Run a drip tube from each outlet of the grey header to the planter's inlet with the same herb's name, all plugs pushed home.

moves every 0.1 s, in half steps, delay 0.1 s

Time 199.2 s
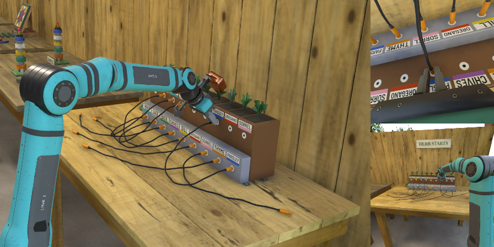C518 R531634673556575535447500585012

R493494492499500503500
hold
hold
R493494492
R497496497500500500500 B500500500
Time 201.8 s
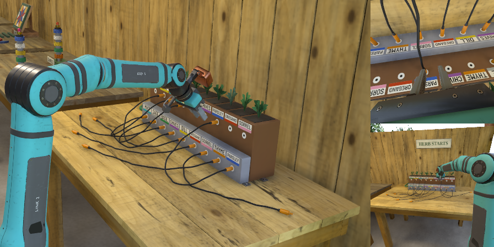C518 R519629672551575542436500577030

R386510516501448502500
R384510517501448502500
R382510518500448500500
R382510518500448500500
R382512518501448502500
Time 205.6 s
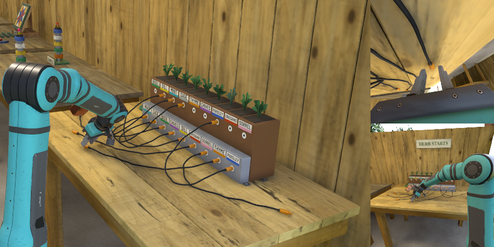C518 R406669692448575540439500421030

R496516500
hold
hold
R499500498500500500470
hold
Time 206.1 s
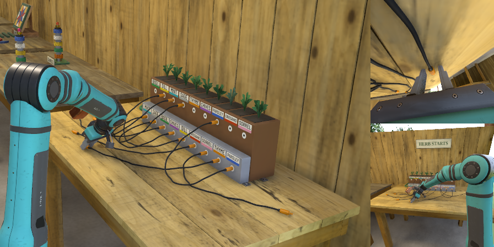C518 R405672692448575540439500421028

hold
hold
R500498500
R502486499
R506472500499502498500
R515460500500510500500
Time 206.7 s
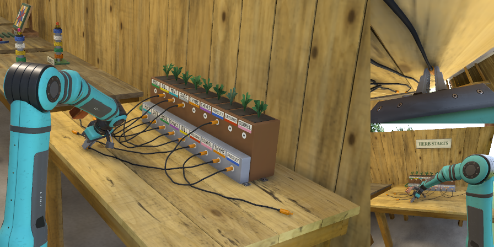C518 R405672692448575540439500421012

R526456500500518500500
R544452502500530500500
R560444504502540499500
R571438506502546499500
R576434506502550499500
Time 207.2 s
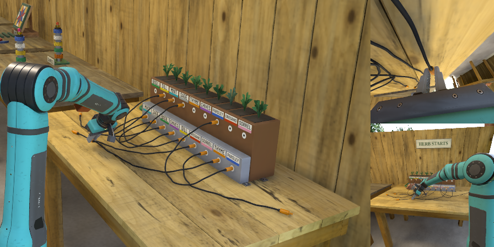C518 R412664693453576546429499429012

R578434505502550499500
R580436506499552498500
R580436506501552497500
R580436506501552497500
R580438506502550499500
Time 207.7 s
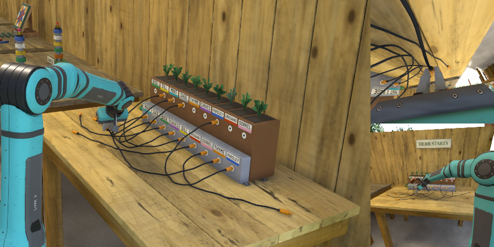C518 R427651694472576559409499458012

R580440504502550499500
R581446504500550500500
R581448504501552497500
R583454503499550498500
R583458503501548497500
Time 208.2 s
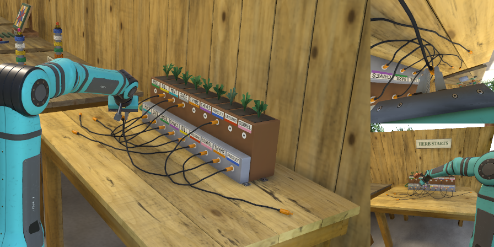C518 R444641696494576565400499491012

R587462501502548499500
R591466500502550499500
R594470498500550500500
R597474499499552498500
R599478499499552498500
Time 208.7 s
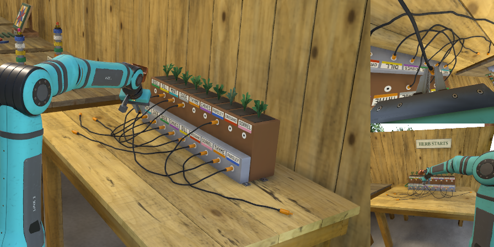C518 R461633697516575564403499525012

R599484499499552498500
R598486497499550498500
R596488498499550498500
R588490499501548497500
R577494499499546498500
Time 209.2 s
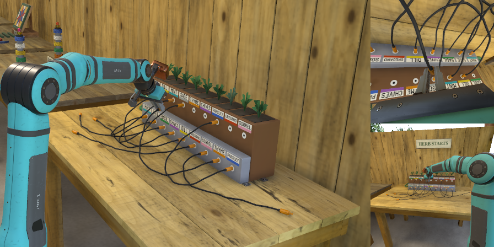C518 R481630697537576554418500557012

R563496500499538498500
R553500502499530498500
R554506510500528500500
R556516516500528500500
R554518521500526500500
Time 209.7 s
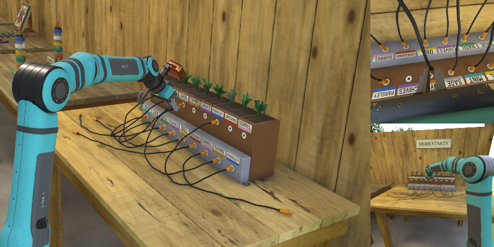C518 R494630698550575542435500576012

R545516521499522498500
R535506516
R527502513
R518498508
hold
